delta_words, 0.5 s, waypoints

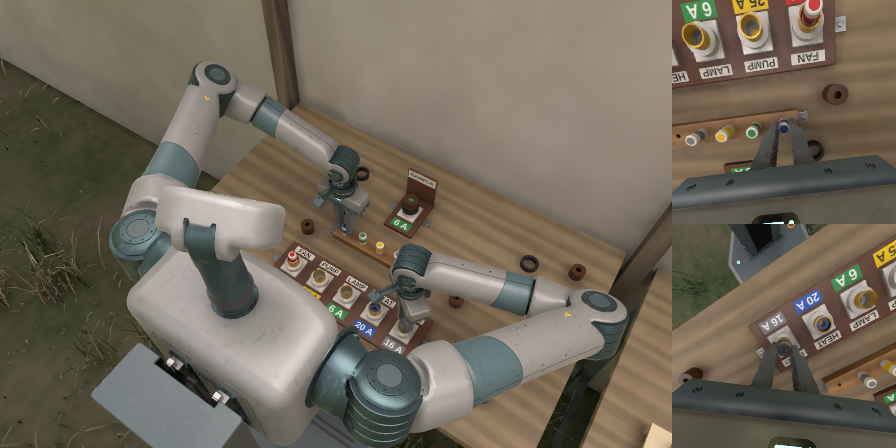R 113 1223 567, 0 100 0, -28 0 96, 24. L -28 1244 858, 0 100 0, -83 1 56, 20. Base. Camera 1292, -4 82 57, 100 4 0

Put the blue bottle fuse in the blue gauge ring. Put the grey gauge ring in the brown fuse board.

R down 5 cw 1 close 24 L right 0 tipleft 1 close 20 B500501501
